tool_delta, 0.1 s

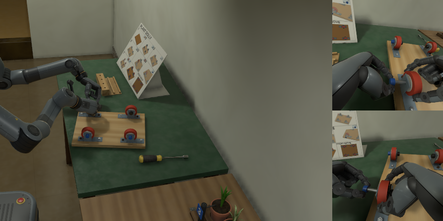R -264 1160 1585, -2 79 61, 100 6 -5, 34, tips 17 12 124, 27 80 125, 6 45 64, -14 43 56. L -266 1164 1654, 7 69 -72, -96 -15 -24, 4, tips 17 -31 123, 25 -59 125, 6 -45 63, -14 -43 56. Base. Camera 2022, 5 58 81, 100 -9 0

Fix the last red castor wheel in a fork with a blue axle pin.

R500500499500500500485t509545486i496456483m500500500r500500500 L502501502500500500496t502492499i499507498m500500500r500500500 B500500500
